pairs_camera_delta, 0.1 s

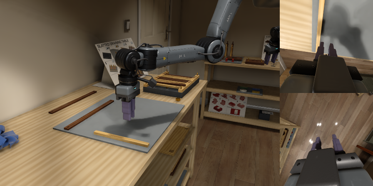R 855 -209 1621, 9 77 63, 96 -23 15, 40. L -41 82 907, 0 95 32, 42 -29 86, 19. Base. Camera 469, 0 -95 -32

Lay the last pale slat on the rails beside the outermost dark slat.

R: position x=+0 y=+0 z=+0 rotation rx=+0.0 ry=+0.0 rz=-0.1 | L: position x=-12 y=+24 z=-22 rotation rx=-0.3 ry=-0.1 rz=+0.1
